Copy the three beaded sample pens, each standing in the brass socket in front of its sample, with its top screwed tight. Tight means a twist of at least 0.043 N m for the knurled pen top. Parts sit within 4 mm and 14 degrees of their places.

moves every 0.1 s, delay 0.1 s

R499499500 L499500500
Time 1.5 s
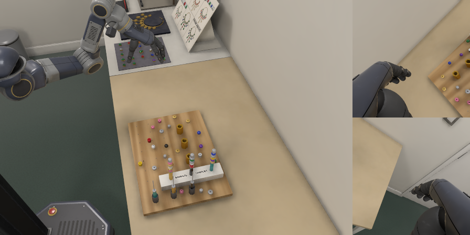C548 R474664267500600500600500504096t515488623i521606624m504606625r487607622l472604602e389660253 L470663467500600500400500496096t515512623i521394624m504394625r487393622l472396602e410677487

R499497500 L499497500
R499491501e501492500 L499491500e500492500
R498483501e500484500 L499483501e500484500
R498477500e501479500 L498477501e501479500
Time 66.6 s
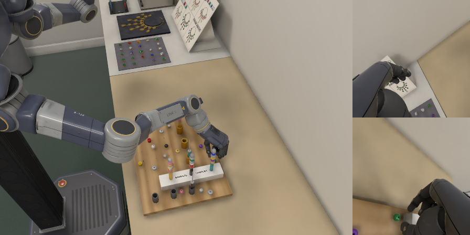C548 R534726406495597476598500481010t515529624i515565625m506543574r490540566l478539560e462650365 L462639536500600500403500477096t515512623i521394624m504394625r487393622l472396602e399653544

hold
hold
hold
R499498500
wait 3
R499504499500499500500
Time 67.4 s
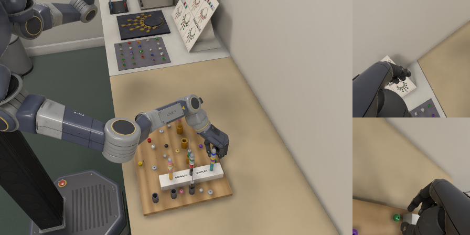C548 R534726406495597476598500481010t515529624i515565625m506543574r490540566l478539560e462650365 L462639536500600500403500477096t515512623i521394624m504394625r487393622l472396602e399653544

R499508499
R499513500
R499516500
R499514499
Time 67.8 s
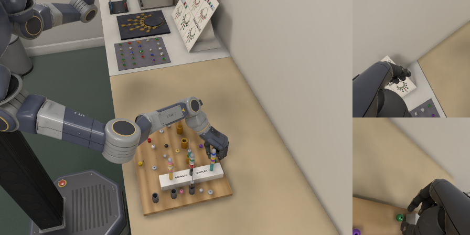C548 R534730406495597476598500482010t515529624i515565625m506543574r490540566l478539560e461652366 L462639536500600500403500477096t515512623i521394624m504394625r487393622l472396602e399653544

R499508499
R499504499
R499501499
hold
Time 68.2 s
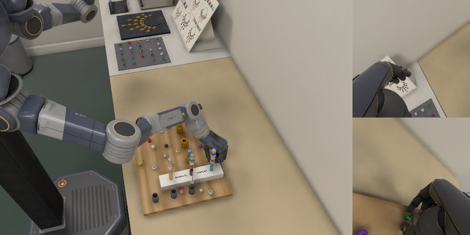C548 R534734406495597476598500482010t515529624i515564625m506543574r490540566l478539560e461654367 L462639536500600500403500477096t515512623i521394624m504394625r487393622l472396602e399653544

hold
Rt500505500i500497500
Ri500496500
Rt500506500
Rt501505500i501495500
R499499499t501505500i501495500
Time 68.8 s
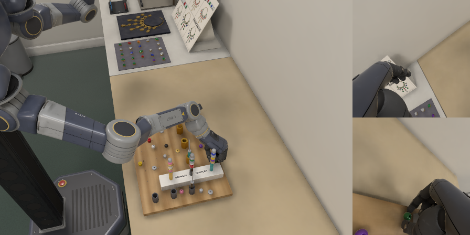C548 R534734406496597476598500482004t515533625i515563626m506543574r490540566l478539560e461654367 L462639536500600500403500477096t515512623i521394624m504394625r487393622l472396602e399653544

R499496499t500501500i500496500
R498492500t500504498i500495498l501500499
R497489506t501507497i501494497m500500497r500500497l501500497e502492503
R495488514500499500500t501506498i501497498
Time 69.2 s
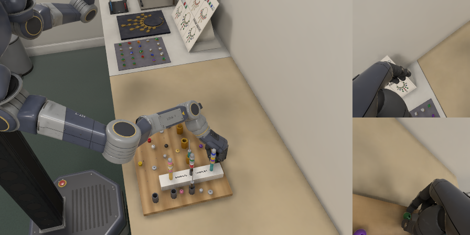C548 R534732406495597476598500482003t515534625i515560626m506543574r490540566l479539559e461652367 L462639536500600500403500477096t515512623i521394624m504394625r487393622l472396602e399653544

R491489528500498500500t501506499i501495499m500500497r500500497
R487491541500498500500t500506499m500500497r500501498l500501498
R485493551500497500500t500505499m500500497r500501498e502498534
R483494555500497500500e501498541
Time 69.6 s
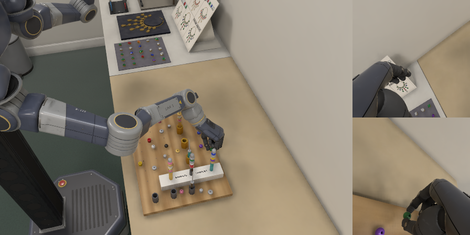C548 R530728418496597476599500484002t515535624i516561626m506544570r490540562l479539557e462651373 L462639536500600500403500477096t515512623i521394624m504394625r487393622l472396602e399653544

R483495557500497500500e497499544
R483496556500497500500e494500548
R484500552500497500500
R486505546501497500500
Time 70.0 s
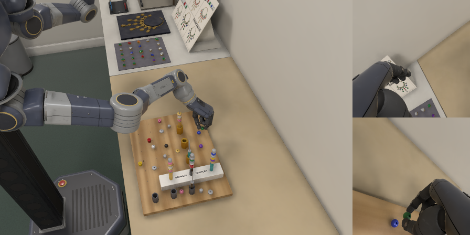C548 R522726447497597476599500490002t515535625i516561626m506544568r490541561l479540556e460651398 L462639536500600500403500477096t515512623i521394624m504394625r487393622l472396602e399653544

R489512531501498500500
R493516517500499499500
R497513506500499499500
R499509500
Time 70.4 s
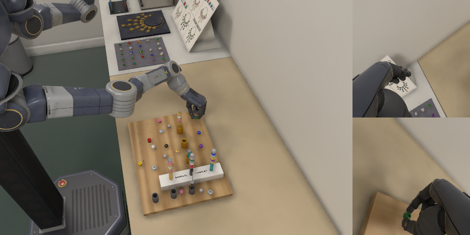C548 R518732459498597476600500492002t515535625i516561626m506544568r490541561l479540556e454655409 L462639536500600500403500477096t515512623i521394624m504394625r487393622l472396602e399653544

R500504498
hold
hold
Rt500504499i500496499
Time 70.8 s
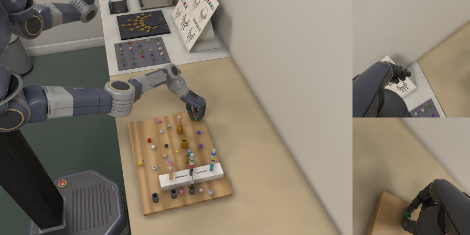C548 R518734459498597476600500493002t515535625i516561626m506544568r490541561l479540556e454656409 L462639536500600500403500477096t515512623i521394624m504394625r487393622l472396602e399653544

Rt500501500i500499500
Rt500499500i500501500
Rt500498500i500502500
Rt500497500i500503500
